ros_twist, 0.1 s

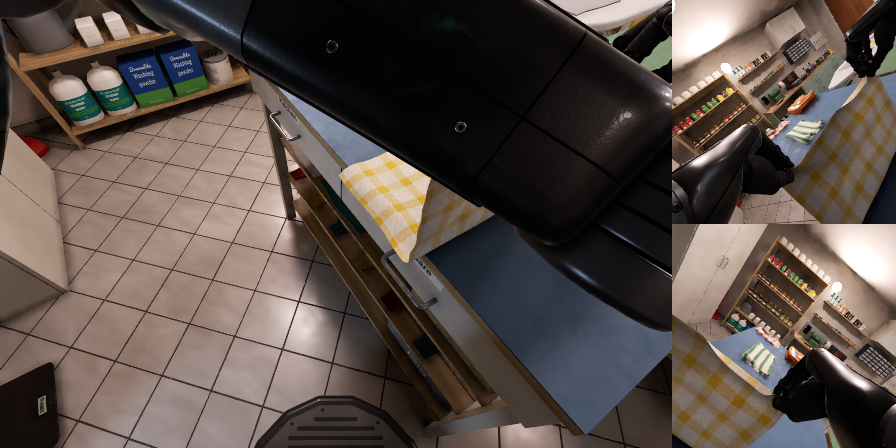R 514 -365 1075, 34 27 -90, 71 55 44, 0, tips 15 36 125, 21 51 126, 4 51 125, -12 47 122, -27 49 110. L 375 -133 1075, 43 2 -90, -90 -4 -43, 0, tips 14 -39 125, 21 -50 126, 3 -50 125, -12 -46 121, -28 -49 109. Base. Head 0 49. Camera 118 -4 1307, 58 0 -81, 0 -100 0

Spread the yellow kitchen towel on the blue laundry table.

right_twist: {linear: {x: 0.114, y: 0.075, z: -0.041}, angular: {x: -0.08, y: 0.12, z: 0.02}}
right_gripper: {position: 0.000}
right_thumb: {thumb_x: 0.000, thumb_y: 0.000, thumb_z: 0.000}
right_index: {index_x: 0.000, index_y: 0.000, index_z: 0.000}
right_middle: {middle_x: 0.000, middle_y: 0.000, middle_z: 0.000}
right_ring: {ring_x: 0.000, ring_y: 0.000, ring_z: 0.000}
right_little: {little_x: 0.000, little_y: 0.000, little_z: 0.000}
left_twist: {linear: {x: 0.115, y: 0.072, z: -0.038}, angular: {x: 0.04, y: 0.18, z: 0.01}}
left_gripper: {position: 0.000}
left_thumb: {thumb_x: 0.000, thumb_y: 0.000, thumb_z: 0.000}
left_index: {index_x: 0.000, index_y: 0.000, index_z: 0.000}
left_middle: {middle_x: 0.000, middle_y: 0.000, middle_z: 0.000}
left_ring: {ring_x: 0.000, ring_y: 0.000, ring_z: 0.000}
left_little: {little_x: 0.000, little_y: 0.000, little_z: 0.000}
cmd_vel: {linear: {x: 0.000, y: 0.000}, angular: {z: 0.00}}
head: {pan: 0.00, tilt: 0.00}
